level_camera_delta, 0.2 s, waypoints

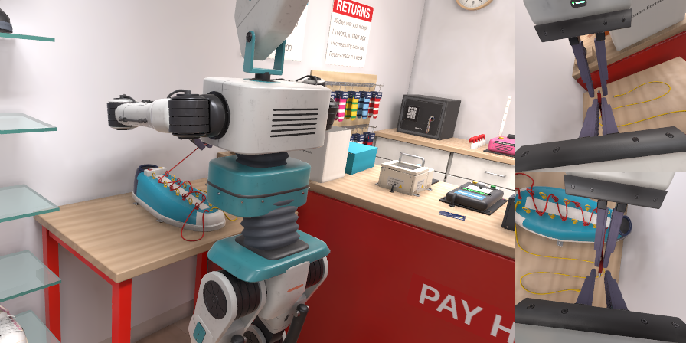R -169 362 1692, -41 91 2, -70 -33 63, 20. L -194 370 1666, 35 61 71, 70 33 -63, 7. Base. Camera 1357, 3 26 96, 100 -10 0

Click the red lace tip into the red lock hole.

R502498502500503500510 L497500499499501502493 B500500500
